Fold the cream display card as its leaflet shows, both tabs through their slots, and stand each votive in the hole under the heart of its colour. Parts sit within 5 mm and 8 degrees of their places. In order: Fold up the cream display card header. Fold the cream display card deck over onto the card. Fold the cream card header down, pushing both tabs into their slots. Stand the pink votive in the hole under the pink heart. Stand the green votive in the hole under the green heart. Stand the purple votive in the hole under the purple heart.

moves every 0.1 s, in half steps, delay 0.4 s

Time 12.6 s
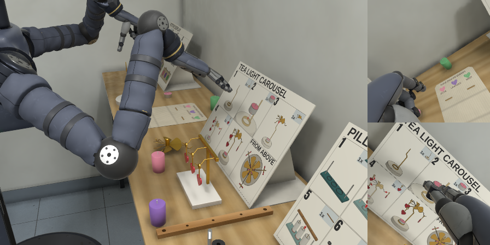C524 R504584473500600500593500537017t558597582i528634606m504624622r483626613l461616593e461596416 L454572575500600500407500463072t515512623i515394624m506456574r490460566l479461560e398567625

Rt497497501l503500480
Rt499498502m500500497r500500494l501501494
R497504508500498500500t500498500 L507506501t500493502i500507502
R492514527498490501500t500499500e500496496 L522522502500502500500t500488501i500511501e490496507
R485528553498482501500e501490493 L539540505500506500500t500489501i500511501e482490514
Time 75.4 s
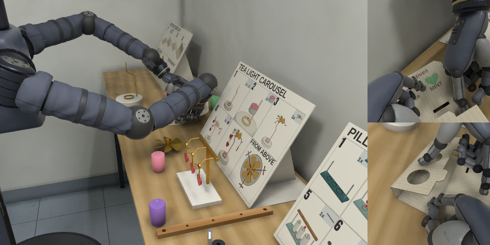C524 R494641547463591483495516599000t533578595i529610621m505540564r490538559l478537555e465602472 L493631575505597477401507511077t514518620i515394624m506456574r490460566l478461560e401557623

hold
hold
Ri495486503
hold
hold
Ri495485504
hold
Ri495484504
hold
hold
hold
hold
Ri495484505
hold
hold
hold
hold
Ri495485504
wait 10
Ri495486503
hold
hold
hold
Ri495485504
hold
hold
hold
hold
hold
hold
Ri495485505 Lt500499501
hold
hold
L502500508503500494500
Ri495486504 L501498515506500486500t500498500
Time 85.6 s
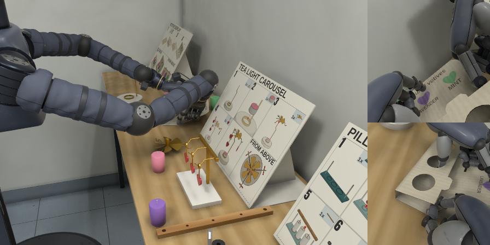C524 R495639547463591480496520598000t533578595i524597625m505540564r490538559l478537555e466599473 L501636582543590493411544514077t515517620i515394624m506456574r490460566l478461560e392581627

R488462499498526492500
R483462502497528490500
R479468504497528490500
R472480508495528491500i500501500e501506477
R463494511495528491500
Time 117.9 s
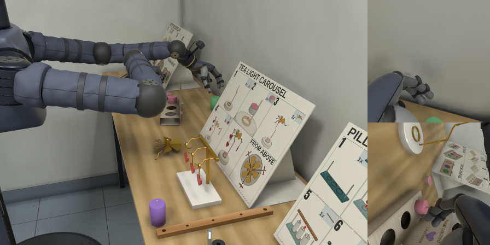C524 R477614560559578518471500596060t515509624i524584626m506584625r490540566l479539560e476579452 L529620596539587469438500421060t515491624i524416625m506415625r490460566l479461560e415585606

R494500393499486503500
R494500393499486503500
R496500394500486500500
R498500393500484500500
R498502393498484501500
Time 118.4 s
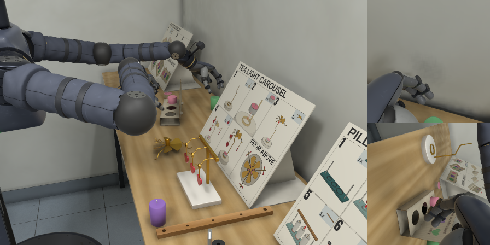C524 R474613534557578525459500591060t515509624i524584626m506584625r490540566l479539560e472575425 L529620596539587469438500421060t515491624i524416625m506415625r490460566l479461560e415585606

R501502394498486501500
R503502393498486501500
R505504393500486500500
R507504393500486500500
R507504393498486501500
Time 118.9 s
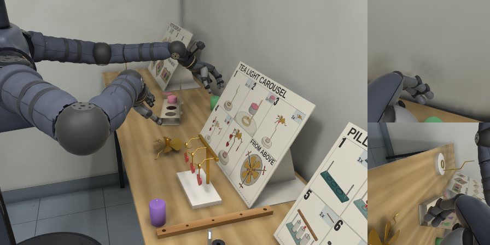C524 R472613502552579533446500584060t515509624i524584626m506584625r490540566l479539560e447568389 L529620596539587469438500421060t515491624i524416625m506415625r490460566l479461560e415585606

R510504393498486501500
R512504394500486500500
R512506394500486500500e442494480
R513508392500486500500e453500488
R516508392500488500500e464500492
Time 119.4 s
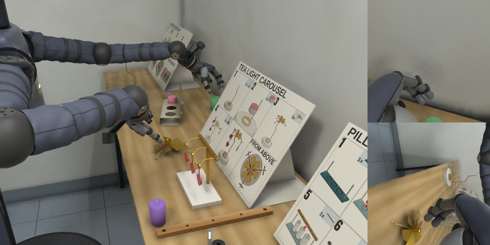C524 R474614472547579540435500576060t515509624i524584626m506584625r490540566l479539560e422562375 L529620596539587469438500421060t515491624i524416625m506415625r490460566l479461560e415585606

R517510394498488501500
R520512395498488501500
R520514399498490501500
R520516408498492501500
R515516434498494501500
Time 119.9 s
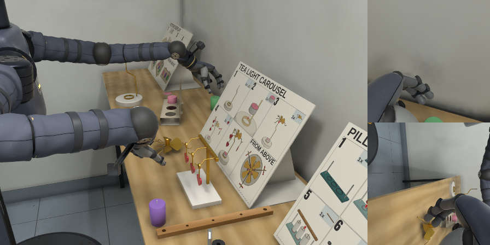C524 R477616444542578546426500567060t515509624i524584626m506584625r490540566l479539560e410561371 L529620596539587469438500421060t515491624i524416625m506415625r490460566l479461560e415585606

R511516460
R506510481
R503504494
hold
hold
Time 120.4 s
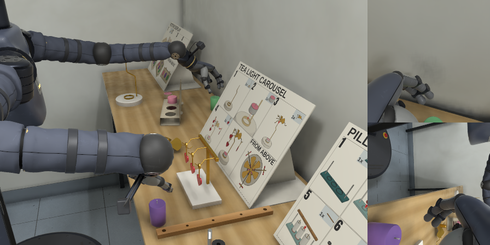C524 R481620423538579549421500562060t515509624i524584626m506584625r490540566l479539560e411561371 L529620596539587469438500421060t515491624i524416625m506415625r490460566l479461560e415585606

L498516501t500498500
L498534501t500494500i500502500m500502500r500500499l500500499
L498538501t500498500
L500532500t500495500i500503500m500503500
L500532500t500497500i500503500m500503500
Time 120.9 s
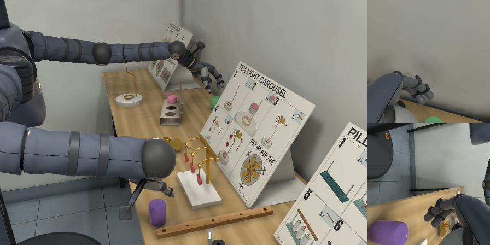C524 R481620422538579548421500562060t515509624i524584626m506584625r490540566l479539560e411561372 L529622596539587469438500421060t515491624i524416625m506415625r490460566l479461560e415586606

L500528500t500489500i500511500m500511500r500500501l500500501
L498516501t500489500i500512500m500512500
Lt500490500i500512500m500512500
Lt500498499i500501499m500502499r500500499l501500499
L500500500t500493498i499502499m500502498r500500497l501500498
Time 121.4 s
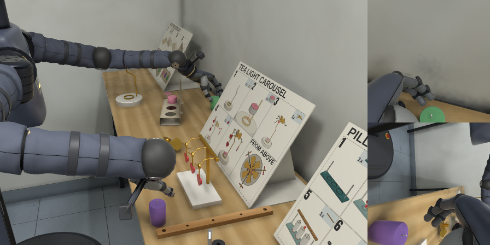C524 R481620422538579548421500562060t515509624i524584626m506584625r490540566l479539560e411561372 L529630596539587469438500421051t515485624i524419625m506419626r490460566l478461559e415590604

L500498500t501487497i499504499m500504498l501500497
L500482500i499505499m500505498r500500497
L500462500t501488498i499507499m500507498r500500497l501500497
L500452500t501488498m500508498r500500497
L496450497r500500497l500500498
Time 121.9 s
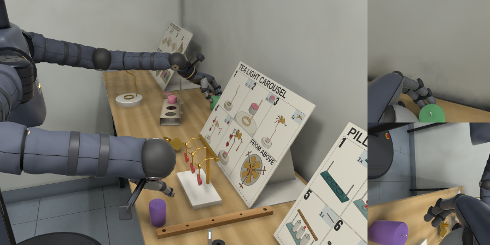C524 R481620422538579548422500562060t515509624i524584626m506584625r490540566l479539560e411561372 L529632596539587469438500421034t515477624i524428625m506427625r490460564l479461558e414591604

L487450493500498500500r500500497l500500498e496476518
L476448485500496500500
L456442476500494500500t501487497m500506498r500499497l500499498
L440436464500492500500
L431434459500492500500
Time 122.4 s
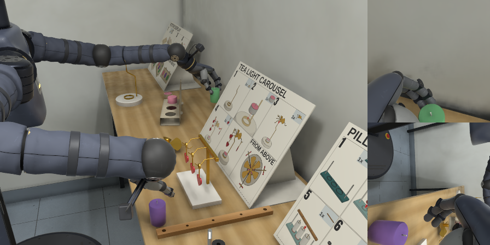C524 R481620422538579548421500562060t515509624i524584626m506584625r490540566l479539560e411561372 L528620595540587470439500421033t515477624i523429625m506428625r490460560l479461554e414586607

L429436456500492500500r500499499l500499499
L427438455499490503500e486476521
L426440453499490503500
L425446451498490501500r499499499l500499499
L426454453500490500500
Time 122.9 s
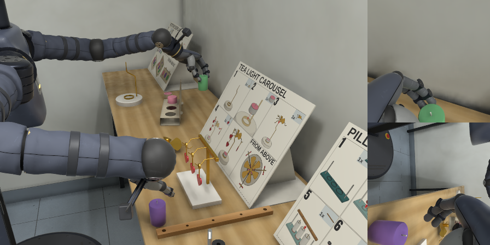C524 R481620422538579548421500562060t515509624i524584626m506584625r490540566l479539560e411561372 L512603586543586473445501417033t515477624i523429625m506428625r490459557l478459552e408583615

L432470457501492502500
L442488463499492503500e504494498
L456516471499494503500e498504501
L468542478501494502500
L481570485500492500500
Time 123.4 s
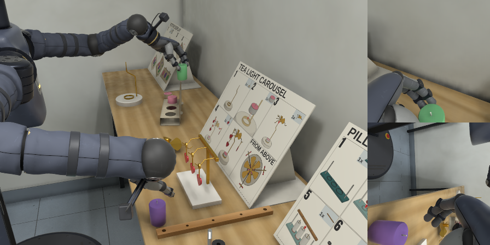C524 R481620422538579548421500562060t515509624i524584626m506584625r490540566l479539560e411561372 L492590573545586477453501412033t515477624i523429625m506428625r490458556l478458551e407578617

L488590490498492501500
L495596494499492503500
L496590497500494500500e487540496
L499568498500496500500e488526499
L499544503500496500500
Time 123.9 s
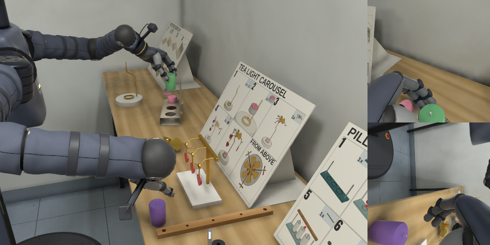C524 R481620422538579548421500562060t515509624i524584626m506584625r490540566l479539560e411561372 L484604568546587480460500408033t515477624i523429625m506428625r490458556l478458551e405586616

L500522500
hold
hold
hold
R495516496t500503500m500499500 L496508502
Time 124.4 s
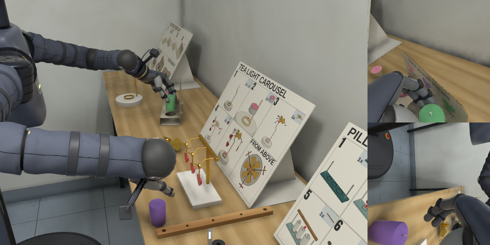C524 R481620422538579548421500562060t515509624i524584626m506584625r490540566l479539560e411561372 L484620568547587482464500407033t515477624i523429625m506428625r490458556l478458551e403593615

R494532492t500508500i500497500m500497500r500500499l500501499 L496516505
R495536494t500502500i500499500m500499500r500500501 L495520503
R496534497t500506500i500497500m500497500r500500499 L498518501
R499532498t500505500i500494500m500493500r500500501l500500501 L500520500
R499528498t500511500i500488500m500488500 L500524500
R500516500t500510500i500488500m500488500 L500526500
